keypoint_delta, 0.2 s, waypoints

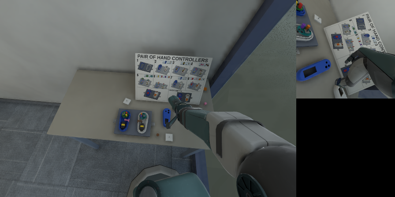R 149 655 317, 24 96 15, -33 -7 94, 41, tips 15 9 124, 15 84 125, 6 44 74. Base. Head 77 60. Camera 764, 0 87 50, 100 0 0

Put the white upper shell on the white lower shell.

R556501515483501486503504482t500500500i500500500 B500500500
